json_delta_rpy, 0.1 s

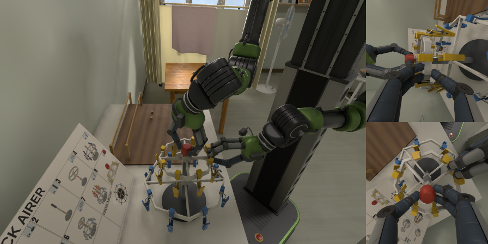R 575 -58 259, 0 0 -100, -35 94 0, 23, tips 0 -21 145, 12 20 147, -12 19 146. L 508 -8 221, 78 -57 -25, -20 15 -97, 9, tips 0 14 144, 12 -12 146, -12 -12 146. Base. Camera 869 262 662, -53 -61 -58, -77 64 3

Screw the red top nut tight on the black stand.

{"right": {"grip": 0.22, "thumb": {"thumb_x": 0.0, "thumb_y": -2.4, "thumb_z": 0.1}, "index": {"index_x": 0.0, "index_y": 2.3, "index_z": -0.2}, "middle": {"middle_x": 0.0, "middle_y": 2.3, "middle_z": -0.3}}, "left": {"grip": 0.00}}
